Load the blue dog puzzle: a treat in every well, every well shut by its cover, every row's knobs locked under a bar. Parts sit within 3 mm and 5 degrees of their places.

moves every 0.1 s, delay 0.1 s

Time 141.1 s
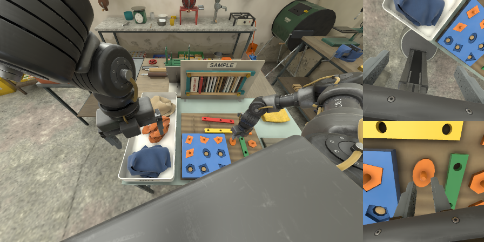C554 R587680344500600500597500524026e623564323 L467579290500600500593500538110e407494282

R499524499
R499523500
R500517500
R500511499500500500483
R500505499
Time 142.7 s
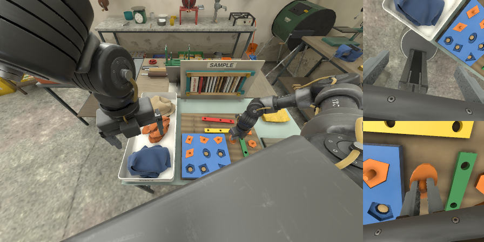C554 R582678341500600500595500530013e622565324 L467579290500600500593500538110e407494282

R435494469499477500500e456511534
R434499469499477500500e449516535
R435501469500478500500e440518535
R439503470500479500500e435520531
R451506475500483500500e444519522
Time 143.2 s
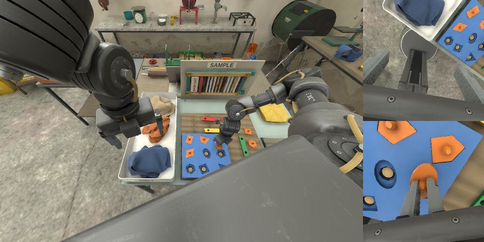C554 R552674327500600500579500561013e602569339 L467579289500600500593500538110e407494282

R466509482499488500500e459515513
R482508491499494501500
hold
hold
hold
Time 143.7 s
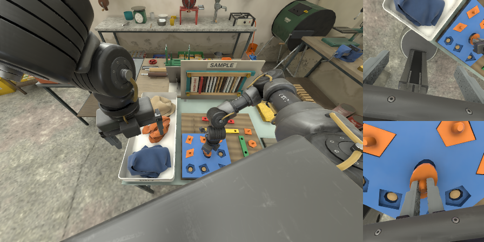C554 R537677319500600499566501575013e584575345 L467579290500600500593500538110e407494282

hold
R500507499501500499500
R501514499501499499500
R502517500
R501514501
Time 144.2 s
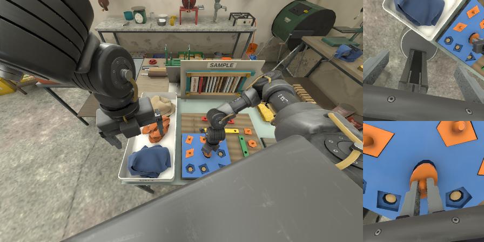C554 R537680319501600500566500575013e584577345 L467579290500600500593500538110e407494282

R500511500
R500509500
R500506500
R500504500500500500510
R500502500500500500507
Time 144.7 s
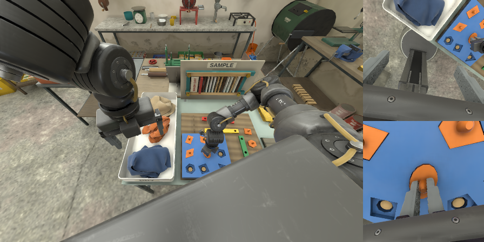C554 R538685320500600500566500575013e584581343 L467579290500600500593500538110e407494282

hold
hold
R500497500
R501487500
R504477502500500500506
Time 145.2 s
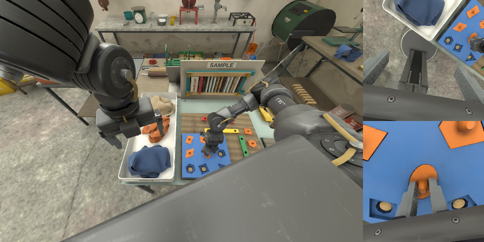C554 R537686319500600500566500575020e584581343 L467579290500600500593500538110e407494282

R516476509500501500500
R532482517
R547490524500502500500
R556496529e556478476
R560499531500502500500e552479473
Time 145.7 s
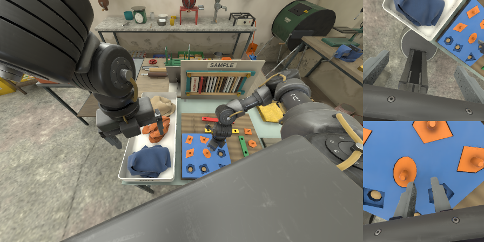C554 R548677325500600500567500574026e597572340 L467579290500600500593500538110e407494282

R559499531
R559499531500502500500
R558500531
R559500532501502500500
R560499532
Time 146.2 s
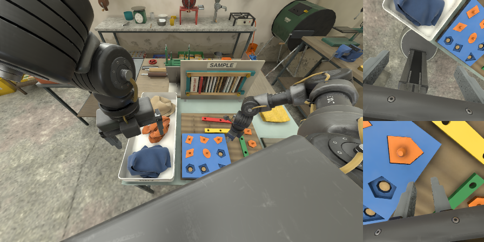C554 R577676340500600500569500572026e619564327 L467579290500600500593500538110e407494282

R560499531500502500500
R559500531e509495491
R558501531500502499500e503495497
R555502530
R544506524
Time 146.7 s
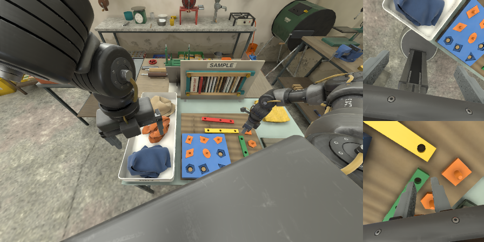C554 R606677356500600500571500571026e626561320 L467579290500600500593500538110e407494282

R531509516501501500500
R515508508
R506503503
R500500500500500499500
hold
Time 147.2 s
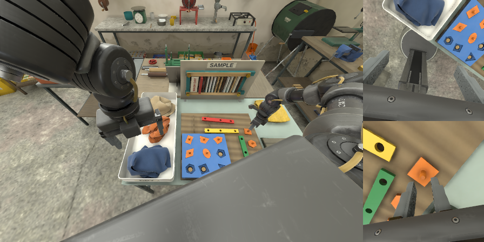C554 R620680363500600500572500570026e624563321 L467579289500600500593500538110e407494282

hold
R499510500
R499519500
R499525499
R500523500
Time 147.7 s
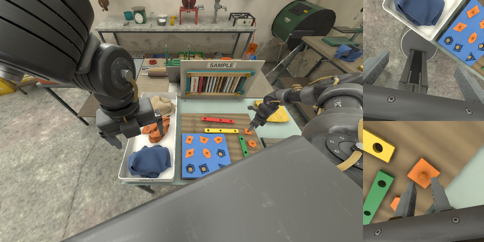C554 R620683363501600500572500570026e623565323 L467579290500600500593500538110e407494282

R500518500
R500511500500500500483
R500504500
hold
hold
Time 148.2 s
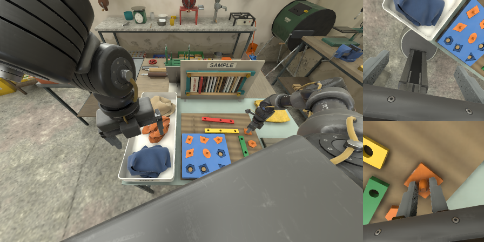C554 R620691363501600500572500570014e619571325 L467579289500600500593500538110e407494282

R499498500
R498488499
R495476496500499500500
R483466487500497500500
R468465476500495500500
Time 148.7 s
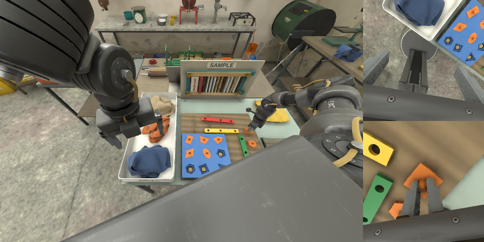C554 R619687362501600500572499570013e621567323 L467579289500600500593500538110e407494282

R455476465500493500500
R448489459499492500500
R444499458499491501500
R443501458499491501500
R443501458499491501500
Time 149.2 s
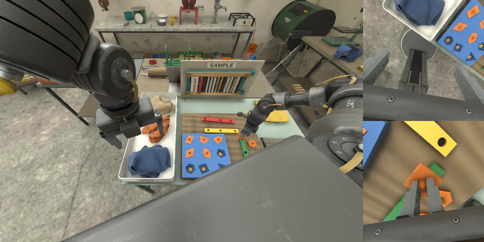C554 R595677345501600500562499579013e628561319 L467579290500600500593500538110e407494282

R444500457500491500500
R443500457500491500500
R444500457500491500500
R442500457499491500500e459522531
R443500458499492500500e449525533
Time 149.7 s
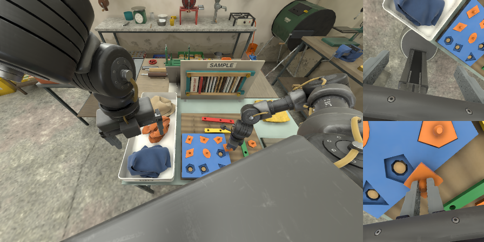C554 R568677324501600501549499587013e618568327 L467579290500600500593500538110e407494282

R444500459499492500500e437526534
R444500457500491500500e425529533
R444500457500491500500e412530529
R446500459500491500500e406529521
R457500468500493500500e419521511
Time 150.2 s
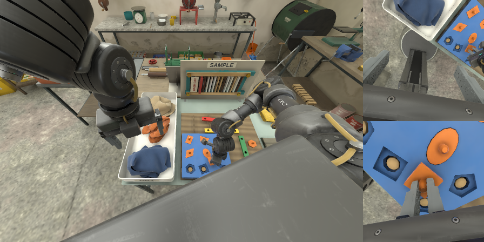C554 R540677303500600500536500593013e586581342 L467579289500600500593500538110e407494282

R470500478500495500500
R485500488
R495500495
hold
hold
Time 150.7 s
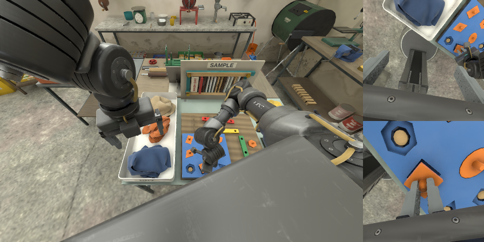C554 R530677296500600500530500595013e561587345 L467579290500600500593500538110e407494282

hold
R500507500
R501514499
R502517499
R501515500
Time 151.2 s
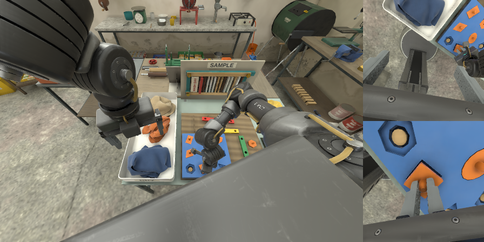C554 R530680295501600500530500595013e563589344 L467579290500600500593500538110e407494282

R501512501
R500509500
R499506500
R499503500500500500510
R500501500500500500507
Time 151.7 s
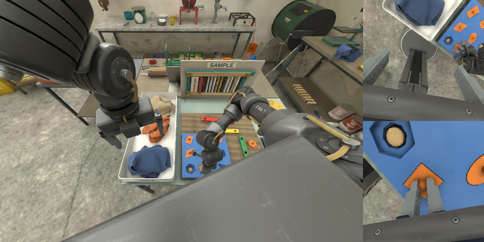C554 R530685295500600500530500595013e566593342 L467579290500600500593500538110e407494282

hold
hold
R500498500
R501488500
R504478500500501500506
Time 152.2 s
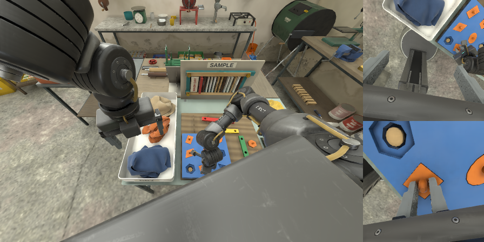C554 R530685295500600500530500595020e566593342 L467579289500600500593500538110e407494282

R518476499
R534481498500502500500
R551490497500502500500
R560497496500503500500
R566500495500503500500
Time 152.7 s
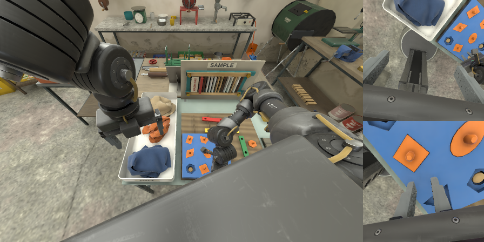C554 R545677295500600500533500594026e579587342 L467579289500600500593500538110e408494282

R566500496500503500500e605474448
R564499497500503500500e596465440
R564499497500503500500e584459435
R564499496500502500500e568457436
R564499497500502500500e551456443
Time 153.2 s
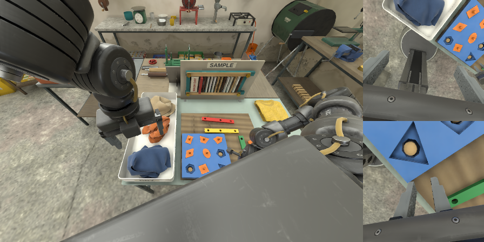C554 R576677293501600500538500592026e625574318 L467579290500600500593500538110e407494282

R564499497500502501500
R564500497501503501500
R564501497501503500500
R561502497
R549506497500502500500
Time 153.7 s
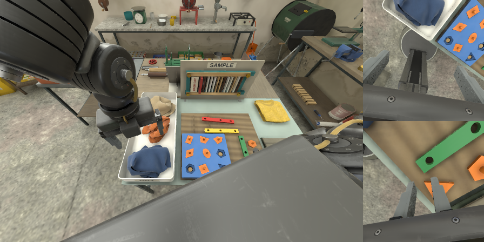C554 R608677291500600500542500591026e643555294 L467579290500600500593500538110e407494282

R534509498
R517508499
hold
hold
hold
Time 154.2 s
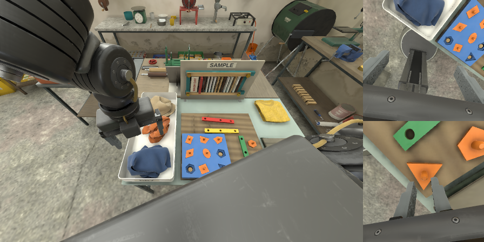C554 R620680290500600500544500590026e644551290 L467579289500600500593500538110e407494282

hold
hold
R500509501
R501518501
R501525501
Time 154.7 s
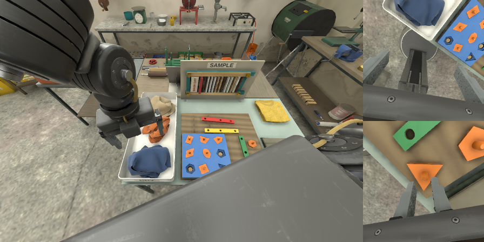C554 R620682291500600500544500590026e644552291 L467579290500600500593500538110e407494282

R500523500
R499518500
R499511499500500500483
R500505500
hold
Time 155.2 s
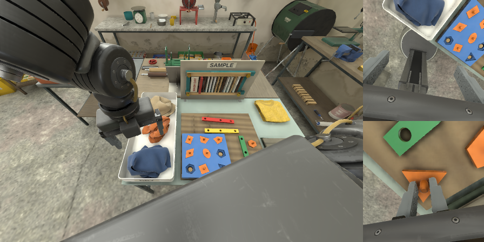C554 R620691291500600500544500590014e641561297 L467579289500600500593500538110e407494282

hold
R499498500500501500500
R496488500500502500500
R490476501500506500500
R472467502500515500500
R453466503500525500500
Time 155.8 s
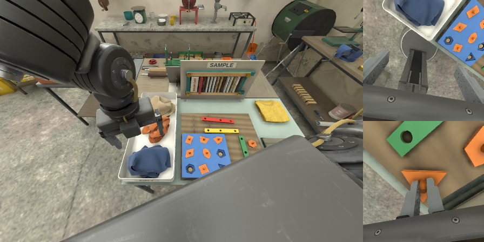C554 R619686291500600500547500588013e642557295 L467579289500600500593500538110e407494282

R437476504500532500500
R432490506500536500500
R430499506500537500500
R434501506500536500500
R437501505500534500500
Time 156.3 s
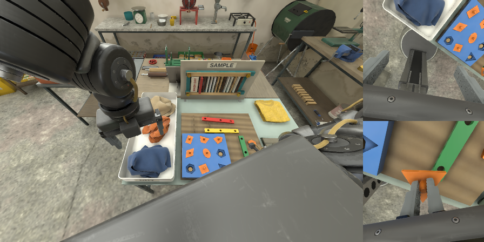C554 R591677293500600500584500554013e638563302 L467579290500600500593500538110e407494282

R440500504500533500500e447542553
R446500504500529500500e442535551
R457500503500523499500e446527544
R473500502500516499500
R488500501
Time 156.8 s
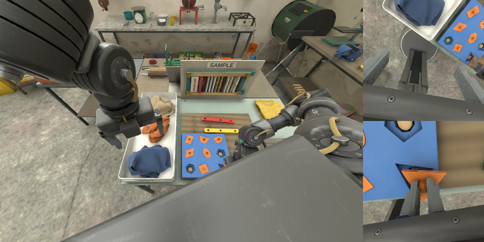C554 R563677295500600500600500507013e615582325 L467579290500600500593500538110e407494282

R497500500500503500500
hold
hold
R500507499
R500514500499500500500
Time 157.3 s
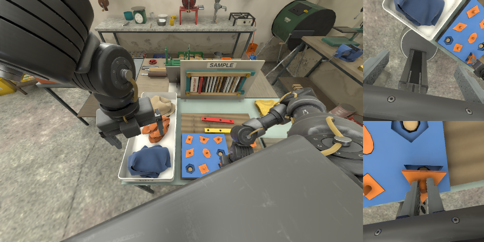C554 R560677296500600500600500499013e609584328 L467579290500600500593500538110e407494282

R500517500
R501514500
R501511499
R500509499
R499506499
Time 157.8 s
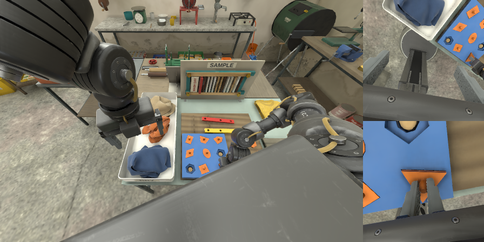C554 R560684296500600500600500499013e611587325 L467579290500600500593500538110e407494282

R500504500500500500510
R500502500500500500507
hold
hold
R500498500
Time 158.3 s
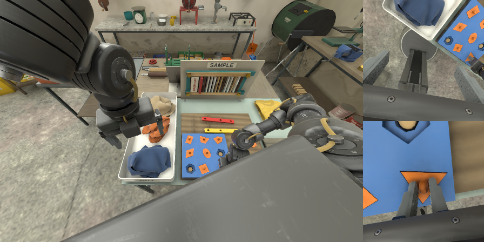C554 R560686295500600500600500499020e611588325 L467579290500600500593500538110e407494282

R501488501
R505477502500500500506
R518475506500501500500
R534481511500502500500
R550490517500503500500
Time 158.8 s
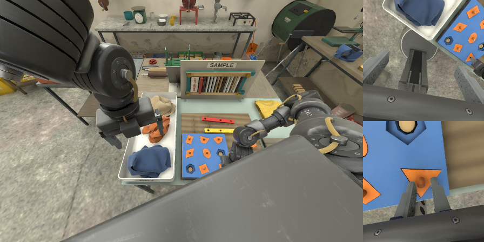C554 R563679296500600500600500499026e615583324 L467579289500600500593500538110e407494282

R560496520500503500500
R564500522
R563500522500502500500
R563500522500503500500
R564499522501503500500
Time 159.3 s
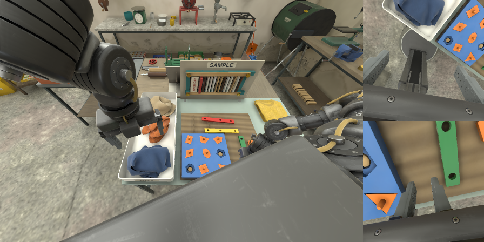C554 R587677305500600499600500495026e636563305 L467579290500600500593500538110e406494282

R564500522501503500500
R560502521500503500500
R548507516
R533510512
R516508506
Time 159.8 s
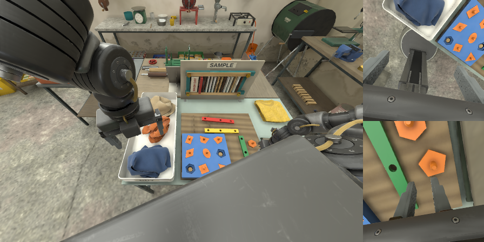C554 R620678316500600499599500490026e642554295 L467579290500600500593500538110e407494282

R505503502501501499500
hold
hold
R500500500500500500500
hold
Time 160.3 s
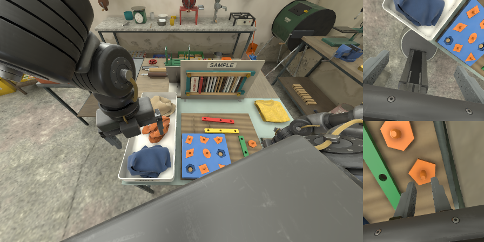C554 R624680317500600500599500489026e642554296 L467579289500600500593500538110e407494282

hold
R499509500
R499518500
R500524500
R500523500
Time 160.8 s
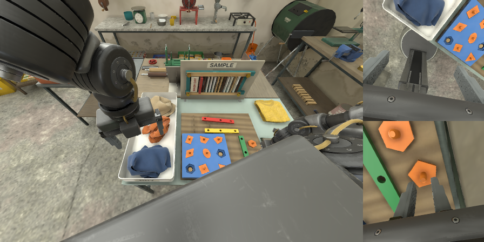C554 R624683318500600500599500489026e641557298 L467579290500600500593500538110e407494282

R500518500
R500511499
hold
hold
R500500500
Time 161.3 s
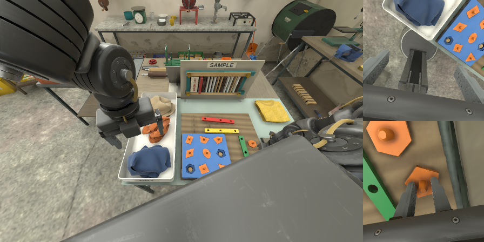C554 R624691317500600500599500489026e639562301 L467579289500600500593500538110e407494282

R500500500500499500483
hold
hold
hold
hold
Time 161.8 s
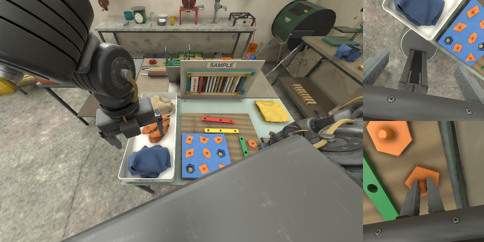C554 R624691317500600500600500490013e639562301 L467579290500600500593500538110e407494282

hold
R498493500
R495482500
R484471500500497500500
R467465501500494500500
R452470501500491500500
R444484502500489500500
